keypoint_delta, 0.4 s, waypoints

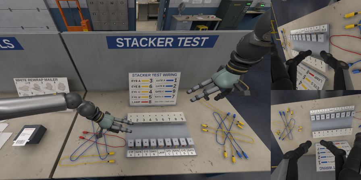R 345 357 307, 0 100 0, -100 0 0, 23, tips 0 -21 145, 23 103 129, 0 19 146, -23 103 129. L -96 613 267, 60 79 -12, -78 61 12, 23, tips 0 21 145, 23 -103 129, 0 -19 146, -23 -103 129. Base. Head 0 45. Camera 794, 0 71 70, 100 0 0

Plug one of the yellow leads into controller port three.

R500500500504500500495500500t500500499i500500500m500500500r500500500 L488512480510493494502501524t500500500i500500500m500500500r500500500 B500500500
